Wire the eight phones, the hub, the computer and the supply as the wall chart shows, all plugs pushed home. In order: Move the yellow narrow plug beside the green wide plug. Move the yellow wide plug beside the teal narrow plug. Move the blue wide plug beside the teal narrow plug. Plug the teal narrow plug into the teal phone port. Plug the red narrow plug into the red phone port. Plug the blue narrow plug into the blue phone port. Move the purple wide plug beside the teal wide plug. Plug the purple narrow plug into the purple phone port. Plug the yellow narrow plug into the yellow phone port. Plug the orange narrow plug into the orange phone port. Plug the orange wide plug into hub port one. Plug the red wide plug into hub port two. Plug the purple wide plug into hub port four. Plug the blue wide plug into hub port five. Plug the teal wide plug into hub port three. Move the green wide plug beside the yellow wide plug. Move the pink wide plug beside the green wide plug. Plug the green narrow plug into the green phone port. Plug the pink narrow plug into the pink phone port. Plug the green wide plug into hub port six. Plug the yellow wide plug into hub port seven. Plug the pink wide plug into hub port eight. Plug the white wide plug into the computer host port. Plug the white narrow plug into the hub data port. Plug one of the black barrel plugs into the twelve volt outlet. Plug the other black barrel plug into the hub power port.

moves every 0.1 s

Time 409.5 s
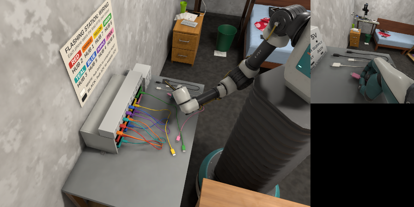C550 R523742465463590524554500584000t517537606i519552608m507544566r490542559l478541553e603692450

R500485499t501510495i502490494r500501497
R501488500m500501497l500501498
R501493500
Ri502490493
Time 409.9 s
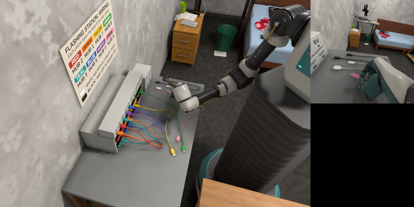C550 R523738465463590524554500584000t517537606i519552609m507545563r490543556l478542551e603691451

hold
hold
R498496497500497500500
R496493495500493500500
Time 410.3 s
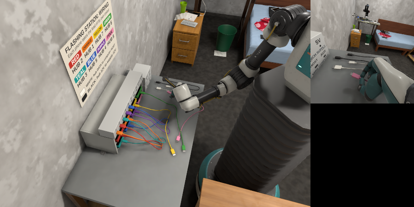C550 R522738465463590523552500585000t517537606i519552609m507545563r490543556l478542551e603691451

R494492493500489500500
R492492492500486500500
R490493491500486500500
R487493489500486500500
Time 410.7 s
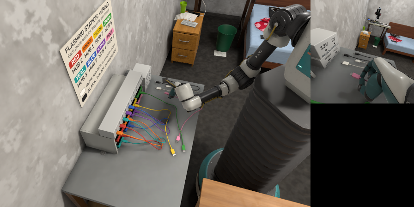C550 R519735462460590516537500593000t517537606i519552609m507545563r490543556l478542551e605692451

R478495486500488501500
R470497484500491500500
R467500483500495499500
R468501482499499497500
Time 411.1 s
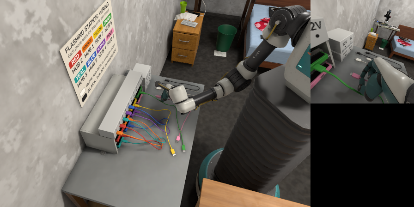C550 R507735456458590511524500597000t517537606i519552609m507545563r490543556l478542551e598691446

R469501482498503496500t502511494i503489492
R471501485498505495500t502513493i503487491
R477500491499505496500t502511494i503489492r499501499
R483499497t502513493i503487491
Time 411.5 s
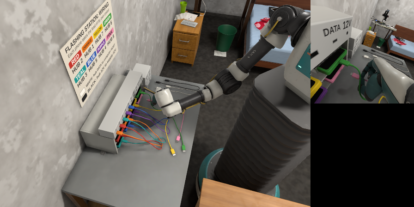C550 R494736450466593511530500595000t517537606i519552609m507545563r490543556l478542551e583684436

R491498500500501499500t502512493i503488491
Rt501510495i502490493
hold
hold
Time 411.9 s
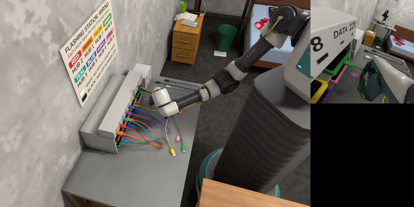C550 R493736450466593511530500595000t517537607i520552609m507545563r490543556l478542551e580682435

hold
hold
hold
hold
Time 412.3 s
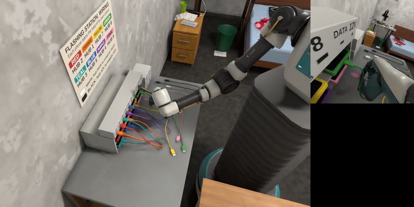C550 R493736450466593511530500595000t517537607i520552609m507545563r490543556l478542551e580683435

hold
hold
hold
R502498500
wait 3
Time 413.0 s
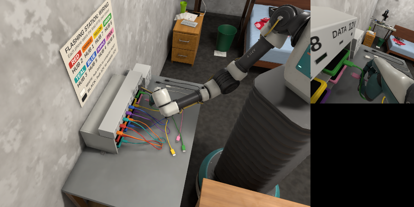C550 R493736450466593511530500595000t517537607i520552609m507545563r490543556l478542551e580683435

R498498500499500498500
R495497501498501496500
R492497502498501495500
R491497502498501495500
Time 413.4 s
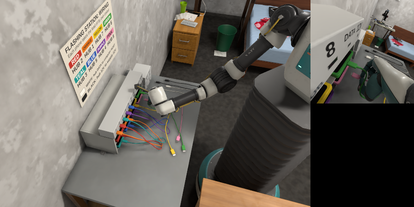C550 R490736451472595509531500595000t517537607i520552609m507545563r490543556l478542551e576680434

R492497502499501496500
R493497502499500497500
R495497501
R495497501
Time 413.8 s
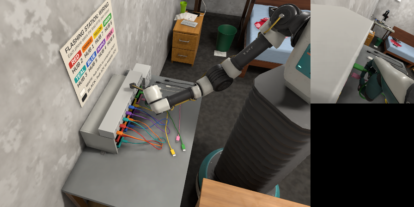C550 R488736451476597508532500595000t517537607i520552609m507545563r490543556l478542551e570676433

R495497501
R494497502t502512493i502488491
R494497501t503514492i502486490
R493497502t504516490i503485488
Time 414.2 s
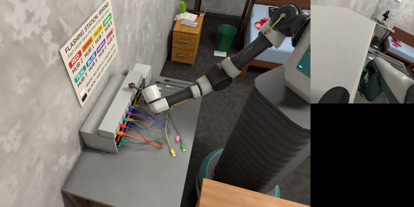C550 R487736452476597508532500595000t515537607i519552609m507545563r490543556l478542551e568674432

R493497502t505518489i504483487
Rt505520487i504481485
Ri505480484
hold
Rt506521486
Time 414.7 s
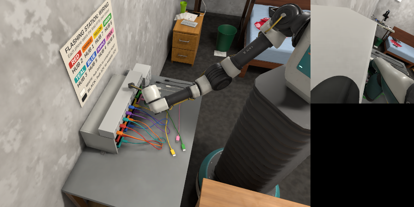C550 R486736452476597508531500595000t515537607i519552609m507545563r490543556l478542551e568674432

hold
Rt505519488i504482485
R495496501t505516490i504484488
Rt504514491i503485489
Rt504513492i503487490
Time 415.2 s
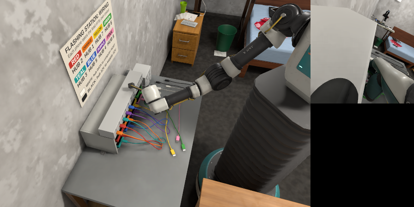C550 R486736452476597508531500595000t515538607i519552609m507545563r490543556l478542551e568674432

Rt504512493i503488491
R496496500t504511494i502488492
R497496500i503489492
R498497500t504510495
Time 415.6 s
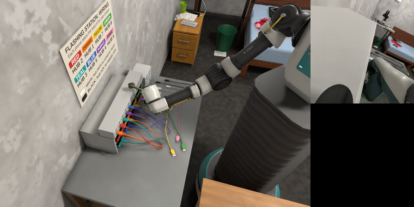C550 R486736452476597508531500595000t515537607i519552609m507545563r490543556l478542551e568674432

R500497500i502490493
R501497499
R503497499
R506497498
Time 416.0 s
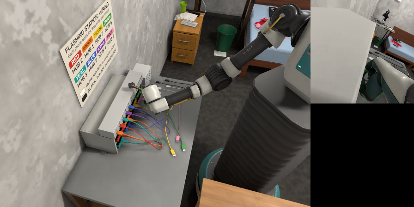C550 R486736452475597508531500595000t516537607i519552609m507545563r490543556l478542551e569675433

R510498497t503508496i502491494
R512498496t502509495
R513498496i502491494
R510499498
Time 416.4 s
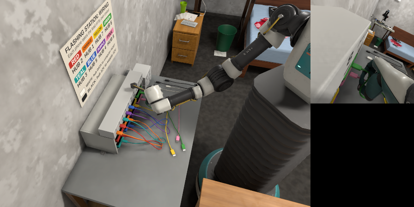C550 R489735451475596508532500595000t518538607i519550608m507545563r490543556l478542551e573678434

R505498499t501508496i502493495
Rt500505497i501495497
Ri501496497m500500501r500499501
Rm500499502l501499501
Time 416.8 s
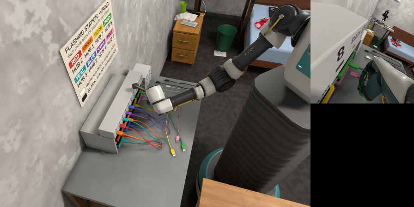C550 R491736450475597508532500595000t518538607i519550608m507545563r490543556l478542551e573678434

Rr500499502
Rt500505498
Rl500500501
hold
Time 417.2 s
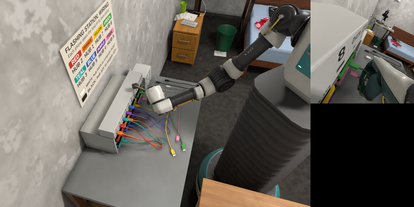C550 R490736450475597508532500595000t518538607i519551608m507544564r490542558l478541552e573678434

hold
R501499500500499501500t500507496i501493495m500500501
R501499500499497502500t501510494i502490493
R502498500498496502500m500501499r500501499l501500499
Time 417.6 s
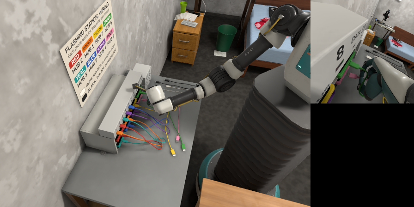C550 R490736450474596508531501595000t519538607i522550608m507544565r490542558l478541553e574679435

R502498500498496503500r500501498
R500498501499496503500m500500498l500501499
R498499501499497502500m500500499
R497498501
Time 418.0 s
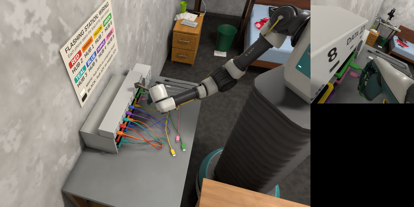C550 R490736451470595504524504597000t518538607i520550608m507545563r490543556l478542551e577681437

R497499501
R496498501
R496498501
Rt501512493i502489492
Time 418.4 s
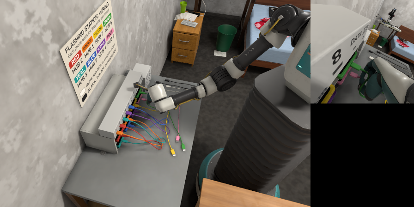C550 R489736451471596503524504597000t518538607i520551608m507545563r490543556l478542551e576680437

Rt502514491i503487490
Rt502516490i503485489
Rt503518488i504484487
Rt503519487i504482486
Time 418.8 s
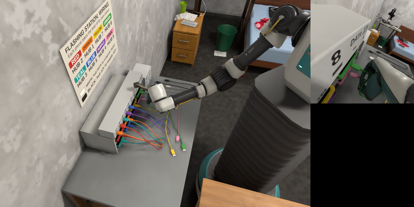C550 R489736452471596503524504597000t517539607i519551608m507545563r490543556l478542551e576680437

Rt503520486i504481485
hold
R494496500
R492496500
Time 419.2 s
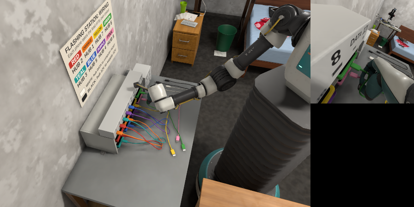C550 R489736452471596503524504597000t517539607i519551608m507545563r490543556l478542551e576680437

R490495501
R488495501
hold
Ri505481484
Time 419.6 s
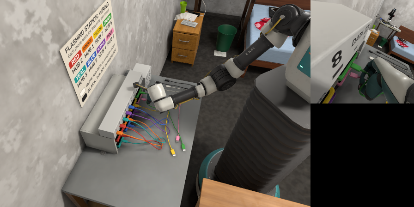C550 R489737452472596503525504597000t517539607i519551608m507545563r490543556l478542551e574679437

hold
hold
hold
R488492498
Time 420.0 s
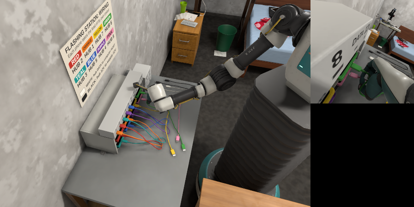C550 R489737452472596503525504597000t517539607i519551608m507545563r490543556l478542551e574679437

R488491497
R487491496
R487491495
R486491495
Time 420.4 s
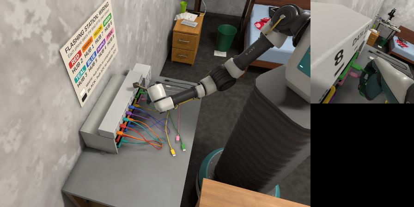C550 R489736451472596503525504597000t517539607i519551608m507545563r490543556l478542551e574679436

R486491496t504520485
R486492497
hold
hold
